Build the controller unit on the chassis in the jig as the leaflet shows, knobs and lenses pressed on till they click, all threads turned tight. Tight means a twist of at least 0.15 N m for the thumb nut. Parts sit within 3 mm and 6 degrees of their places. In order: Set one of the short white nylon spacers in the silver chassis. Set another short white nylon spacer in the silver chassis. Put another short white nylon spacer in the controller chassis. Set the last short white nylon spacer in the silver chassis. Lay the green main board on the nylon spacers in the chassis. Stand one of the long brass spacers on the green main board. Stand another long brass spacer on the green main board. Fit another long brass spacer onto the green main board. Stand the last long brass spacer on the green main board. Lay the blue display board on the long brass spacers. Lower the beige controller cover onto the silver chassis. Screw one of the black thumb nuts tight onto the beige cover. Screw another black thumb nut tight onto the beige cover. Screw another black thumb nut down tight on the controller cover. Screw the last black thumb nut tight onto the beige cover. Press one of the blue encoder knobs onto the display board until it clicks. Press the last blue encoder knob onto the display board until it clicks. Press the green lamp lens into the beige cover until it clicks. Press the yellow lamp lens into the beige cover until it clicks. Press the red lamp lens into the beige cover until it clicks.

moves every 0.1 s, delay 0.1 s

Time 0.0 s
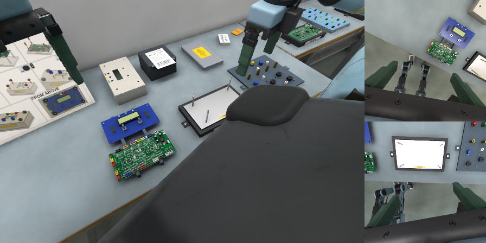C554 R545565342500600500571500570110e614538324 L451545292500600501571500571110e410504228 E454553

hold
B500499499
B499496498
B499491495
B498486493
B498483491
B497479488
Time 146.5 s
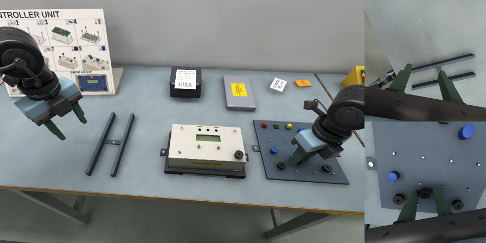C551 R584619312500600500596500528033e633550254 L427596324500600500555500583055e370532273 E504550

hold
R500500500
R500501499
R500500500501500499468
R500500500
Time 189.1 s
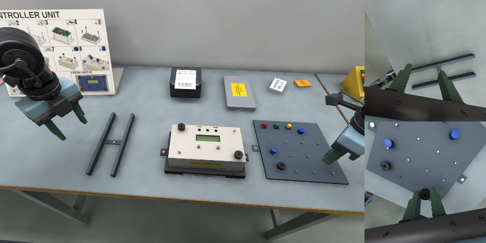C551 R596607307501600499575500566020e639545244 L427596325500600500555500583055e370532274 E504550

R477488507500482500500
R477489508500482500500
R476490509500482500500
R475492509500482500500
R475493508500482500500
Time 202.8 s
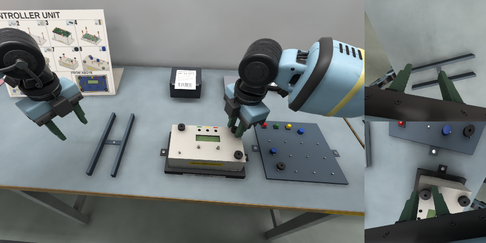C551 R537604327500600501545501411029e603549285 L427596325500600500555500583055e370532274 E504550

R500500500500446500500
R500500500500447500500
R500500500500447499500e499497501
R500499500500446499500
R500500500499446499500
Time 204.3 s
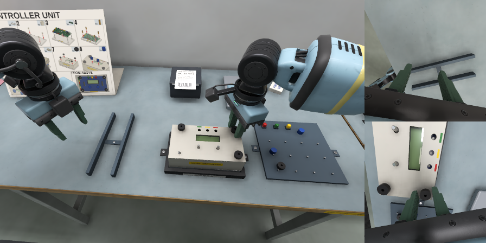C551 R537604327501600501462500592029e602546285 L427596325500600500555500583055e370532274 E504550

R499501500500446500500
R500500500500446500500e502497499
R501500500500446500500
R500500500500447500500
R500500500500447499500e500498500
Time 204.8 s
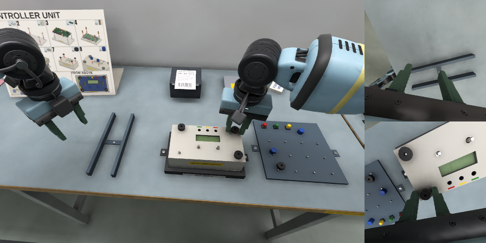C551 R537604327501600501401501514029e603545285 L427596325500600500555500583055e370532274 E504550

R500500500500447499500
R499500500500446500500
R500500500500450500483e502498499
R500500500500470500500
R500499500500495500500
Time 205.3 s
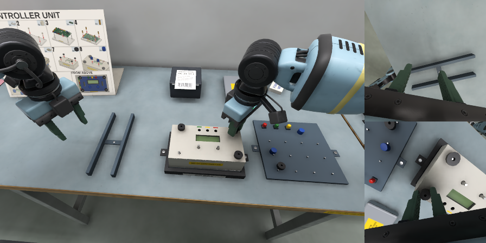C551 R537604327501600501431501428021e603545285 L427596325500600500555500583055e370532274 E504550

R500499500500522500500
R500499500500544500500
R500499500500553501500e500500500
R500499500500553501500
R500499500500553501500
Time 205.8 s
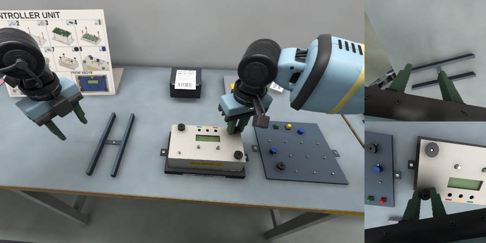C551 R537604327501600501402501482021e602545285 L427596325500600500555500583055e370532274 E504550

R500499500500554501500e500500500
R500499500500554501500
R500499500500554501500
R500499500500554500500e500500500
R500499500500553500500
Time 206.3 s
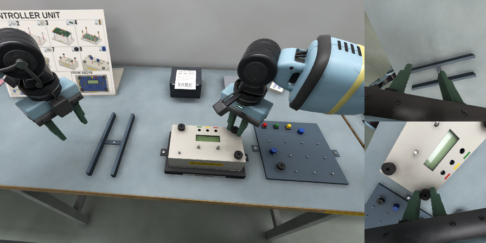C551 R537604327501600500434501575021e602546285 L427596325500600500555500583055e370532274 E504550

R500499500501553501500
R500499500501554501500e500500500
R500499500500554500500
R500499500500553500500
R500499500500554500500e500500500
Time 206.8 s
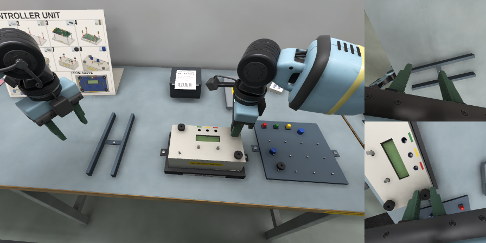C551 R537604327501600500529499596021e602546285 L427596325500600500555500583055e370532274 E504550

R500499500500554500500
R500499500501553501500
R500499500501553501500e502501499
R500499500500554500500
R500499500500554500500
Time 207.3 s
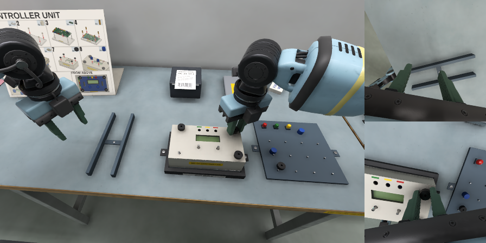C551 R537604327501600501597499525021e603547285 L427596325500600500555500583055e370532274 E504550

R500499500500554501500e500500500
R500499500500553501500
R500499500500553501500
R500499500501554501500
R500499500501554501500e500501500
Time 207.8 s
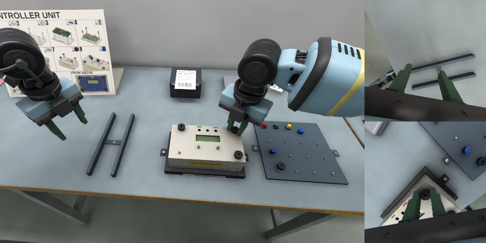C551 R537604327501600500564500423021e602549285 L427596325500600500555500583055e370532274 E504550

R500499500501553501500
R500499500501554501500e500501500
R500499500500551501500
R500499500500531500500
R500499500500510500500
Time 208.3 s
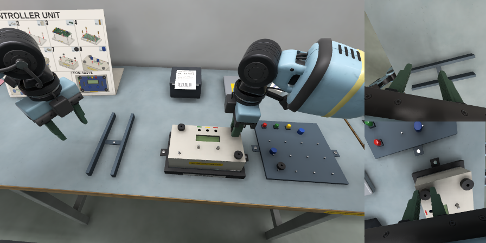C551 R537604327501600501484501401021e602550285 L427596325500600500555500583055e370532274 E504550

hold
hold
R500499500500499500510
R500499500500494500507
R500500500500476500500e501496500
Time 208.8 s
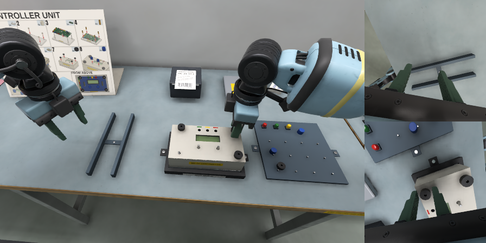C551 R537603327501600501482501402031e602550285 L427596325500600500555500583055e370532274 E504550

R500500500500457500500
R500500500500448500500
R500500500500446500500e500497500
R500500500500446499500
R500500500500446499500
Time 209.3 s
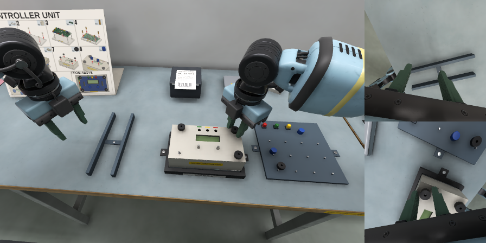C551 R537603327500600501562500421028e603549285 L427596325500600500555500583055e370532274 E504550

R500501500500446500500e499498501
R500500500500446500500
R500499500500447500500
R500500499500446499500e500498500
R500501500500447499500
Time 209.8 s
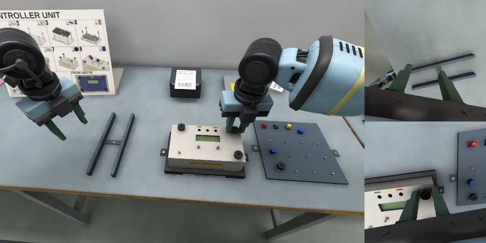C551 R537603327500600501599500512028e603548285 L427596325500600500555500583055e370532274 E504550

R500500500500446500500
R500500500499446500500e500497500
R500500500500446499500
R500499500500446499500
R500500500500447499500e499497501
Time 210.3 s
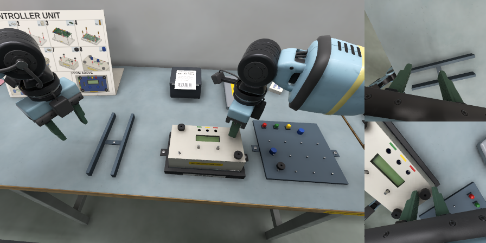C551 R537604327501600501541499591028e602547285 L427596325500600500555500583055e370532274 E504550

R500500500500446500500
R500500500500446500500
R500500500500446500500e500498500
R500500500500446499500
R500500500500446499500
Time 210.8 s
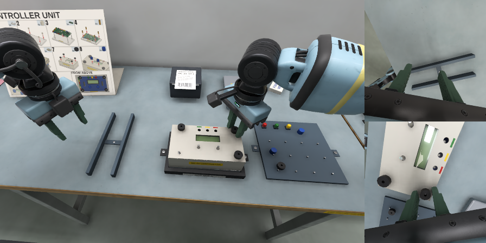C551 R537604327501600501443500582028e602546285 L427596325500600500555500583055e370532274 E504550

R500500500500447500500e500498500
R500500500500447500500
R500500500500447500500
R500500500500446500500e499498501
R500500501500446500500
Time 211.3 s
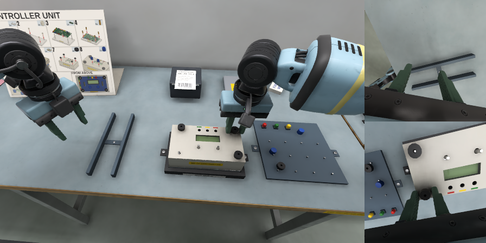C551 R537604327501600501401501484028e603545285 L427596325500600500555500583055e370532274 E504550

R500500500500446499500
R500500500500451499483
R500500500500470500500
R500500500500494500500e500497500
R500500500500522500500
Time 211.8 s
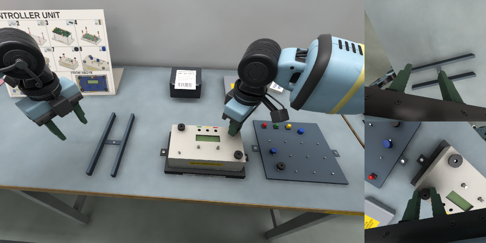C551 R537604327501600501432502426021e603545285 L427596325500600500555500583055e370532274 E504550

R500500500500544501500
R500500500500553501500e500500500
R500500500500553501500
R500500500500554501500
R500500500500553501500e500500500
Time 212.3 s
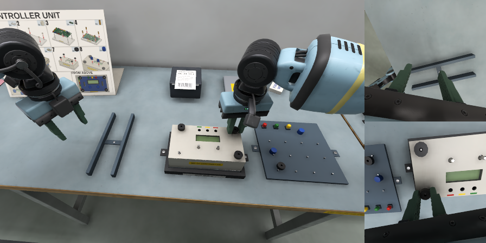C551 R537604327501600501400501502021e602545285 L427596325500600500555500583055e370532274 E504550

R500500500500553501500
R500500500500553501500
R500500500501554501500
R500499500501553501500e502500499
R500499500500553501500
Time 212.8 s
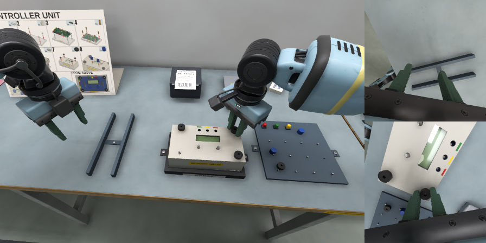C551 R537604327501600501450500586021e602546285 L427596325500600500555500583055e370532274 E504550

R500499500500554500500
R500499500500554500500e500500500
R500499500500554500500
R500499500501554500500
R500499500501554501500e500501500
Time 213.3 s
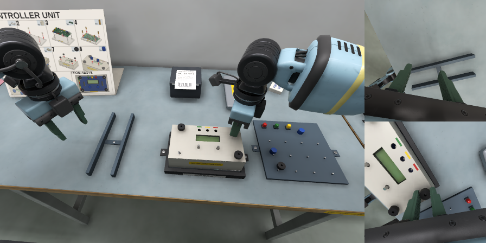C551 R537604327501600500557499582021e602547285 L427596325500600500555500583055e370532274 E504550

R500499500501553501500
R500499500500553500500e500499500
R500499500500553500500
R500499500500553501500
R500499500500554501500e500501500
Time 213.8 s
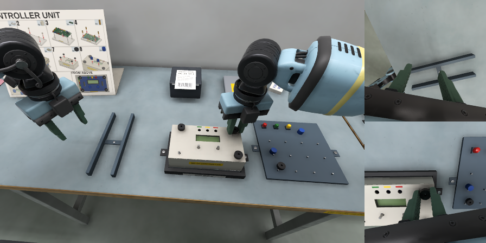C551 R537604327501600500600499505021e602547285 L427596325500600500555500583055e370532274 E504550

R500499500501555501500
R500499500501553501500
R500499500500553501500e500501500
R500499500500553501500
R500499500501554501500
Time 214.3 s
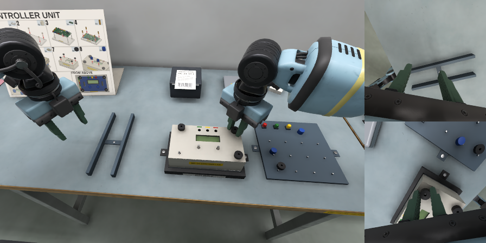C551 R537604327501600500555500417021e602548285 L427596325500600500555500583055e370532274 E504550

R500499500501553500500e500501500
R500499500501550500500
R500499500501531500500
hold
hold
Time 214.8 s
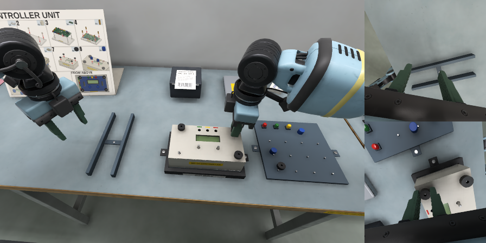C551 R537604327501600501481501402021e602550285 L427596325500600500555500583055e370532274 E504550

R500499500500500500500
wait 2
R500499500501499500510
R500499500501495500507
R500500500500476500500
R500500500499456500500e500496500
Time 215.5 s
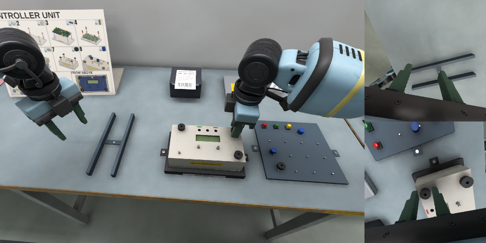C551 R537603327501600501496501400028e603550285 L427596325500600500555500583055e370532274 E504550

R500500500499448500500
R500500500500447499500
R500501500500446499500e501497500
R500500500500446500500
R500500500500446500500
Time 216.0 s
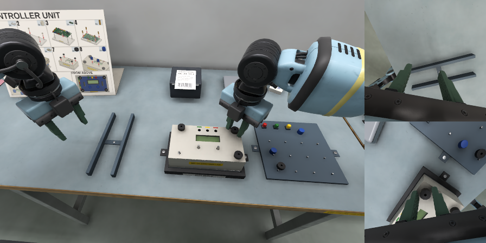C551 R537603327501600501577500436028e602548285 L427596325500600500555500583055e370532274 E504550

R500500500500447500500e500497500
R500500500500446500500
R500500500500447499500
R500500500500446499500e499498501
R500500500500446499500
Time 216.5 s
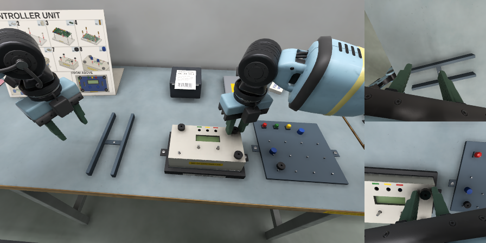C551 R537604327501600501595499532028e603548285 L427596325500600500555500583055e370532274 E504550

R500500500500446500500
R500500500500446500500e500497500
R500500500500446499500
R500499500500446499500
R500500500500446500500e500498500
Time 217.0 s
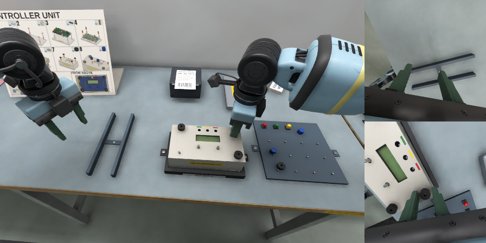C551 R537603327501600501521499598028e602546285 L427596325500600500555500583055e370532274 E504550

R500500500500447500500
R500500500500447499500
R500501500500446499500e499498501
R500500500500446500500
R500499500500447500500
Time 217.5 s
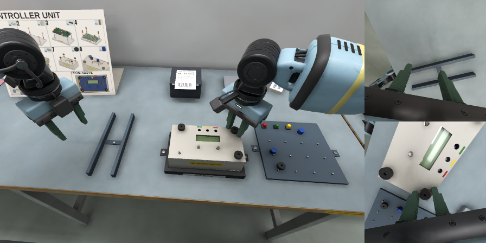C551 R537604327501600501428500569028e602545285 L427596325500600500555500583055e370532274 E504550

R500499500500446499500e500498500
R500500500500446499500
R500500500500446500500
R500500500500446500500e500498500
R500500500500446500500
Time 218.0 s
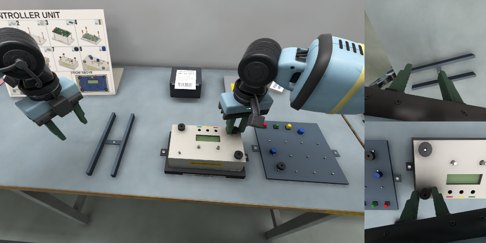C551 R537603327501600501404501473028e603545285 L427596325500600500555500583055e370532274 E504550

R500500500500451500483
R500501500500471500500
R500500500500495500500
R500500500500522500500e500497500
R500500500500544500500
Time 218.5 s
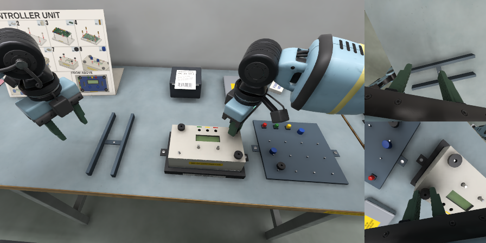C551 R537604327501600501428501430020e603545285 L427596325500600500555500583055e370532274 E504550

R500500500500553500500
R500500500500554500500e500500500
R500500500500553500500
R500500500500553501500
R500500500500554501500e500500500
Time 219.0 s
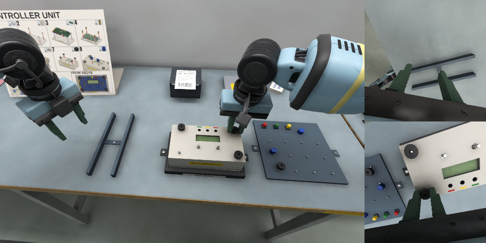C551 R537604327501600501402501522020e602545285 L427596325500600500555500583055e370532274 E504550

R500500500500554501500
R500500500500554500500
R500500500500554500500
R500500500500554500500e500499500
R500500500500554500500
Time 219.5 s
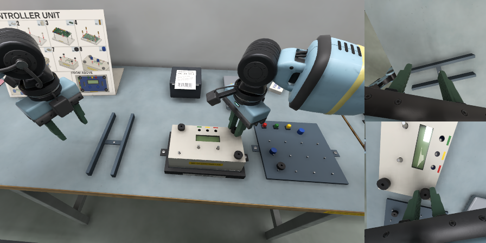C551 R537604327501600500468500595020e602546285 L427596325500600500555500583055e370532274 E504550

R500500500501553500500
R500500500501554500500e500501500
R500500500500554501500
R500500500500553501500
R500500500500553500500e500500500
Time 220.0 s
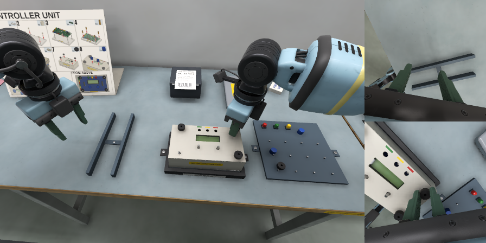C551 R537604327501600500565499576020e602547285 L427596325500600500555500583055e370532274 E504550

R500500500500553500500
R500500500500554500500
R500500500500554500500e500501500
R500500500500555500500
R500500500501555501500
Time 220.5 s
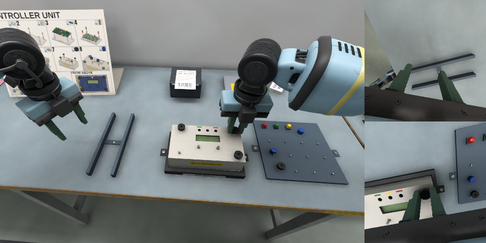C551 R537604327501600500599499486020e602547285 L427596325500600500555500583055e370532274 E504550

R500500500501555501500e500501500
R500500500500555500500
R500500501500554500500
R500500500500550501500e500501500
R500500500500533501500
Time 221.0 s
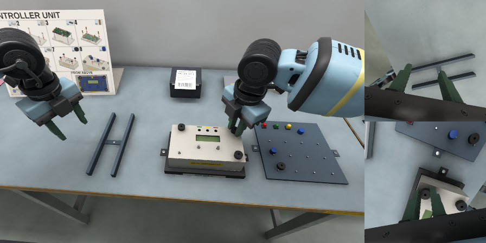C551 R537604327501600501540500408021e602549285 L427596325500600500555500583055e370532274 E504550

hold
hold
hold
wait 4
R500501500500521500500
R500501500500539500500
